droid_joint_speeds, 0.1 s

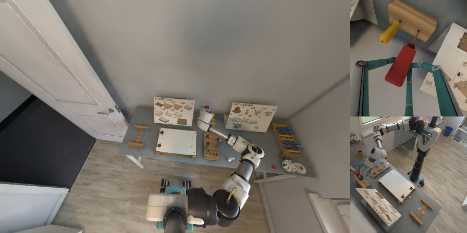R joints 69 46 -81 106 29 -72 -14, 760 -235 1084, 72 -12 -68, 16 99 0, 26, tips 0 -45 197, 6 4 198, -3 5 197. Torso joints 470. Base. Camera 52 -5 1984, 57 4 -82, 6 -100 0

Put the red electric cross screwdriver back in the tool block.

[-0.12, -0.02, -0.04, -0.06, -0.14, 0.10, 0.07, 0.94, 0.000, 0.000, 0.000, 0.000, 0.000, 0.000, 0.000, 0.000, 0.000, 0.000, 0.000, 0.000, 0.00]
